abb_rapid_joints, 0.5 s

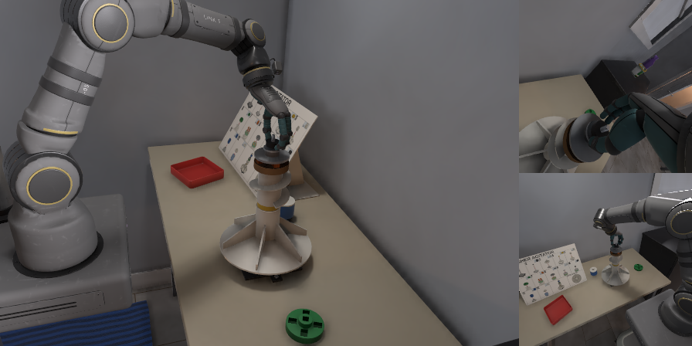R joints -17 20 8 88 -39 82 109, 490 73 308, 0 1 -100, 25 -97 -1, 34, tips 13 16 104, 18 63 105, 4 63 105. Torso joints 499. Base. Camera 193 -678 657, 30 83 -47, 95 -31 5
MoveAbsJ [-17.0,19.6,8.1,87.5,-39.1,82.5,109.0], vmax, fine, tool0;
g_MoveTo 33.8;
Set_thumb [13.0,16.3,104.2];
Set_index [17.9,62.9,105.3];
Set_middle [3.9,62.6,105.4];
Set_torso [498.9];
Set_base [0.0,0.0,0.0];

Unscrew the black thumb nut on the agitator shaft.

MoveAbsJ [-18.6,37.3,2.4,61.2,-26.2,109.3,136.8], vmax, fine, tool0;
g_MoveTo 23.7;
Set_thumb [12.9,17.6,104.2];
Set_index [17.9,54.9,105.3];
Set_middle [3.9,54.2,105.4];
Set_base [-0.2,0.1,0.0];
